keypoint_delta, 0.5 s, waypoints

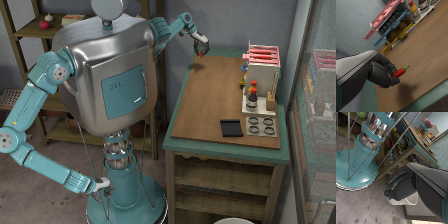R -301 1138 954, 0 100 0, 70 0 71, 19, tips 15 30 124, 24 64 125, 6 64 126. L 169 929 1836, -1 100 0, -98 -1 20, 13, tips 15 -31 124, 23 -59 126, 7 -60 125. Base. Camera 1836, -2 59 81, 100 3 0

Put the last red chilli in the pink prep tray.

R500500500503500503496500497t500500500i500500500m500500500 L581401405513499490489499506t500493498i499504499m500503499 B500500500
